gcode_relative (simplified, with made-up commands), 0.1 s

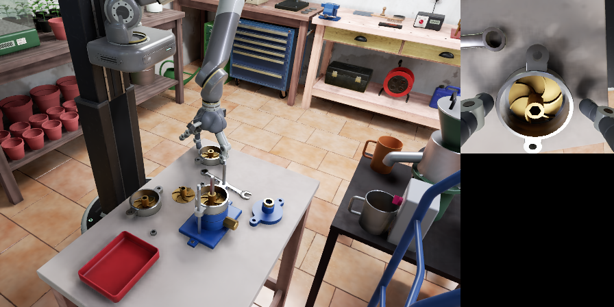R 441 -84 30, 0 0 -100, -94 34 0, 105, tips 0 -66 176, 30 124 158, 0 63 178, -30 124 157. Camera 889 -948 713, -32 75 -58, 90 42 5

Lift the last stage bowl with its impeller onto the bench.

G91 G1 X0.1 Y0.0 Z6.5 A0.0 B0.0 C0.0 S105.8
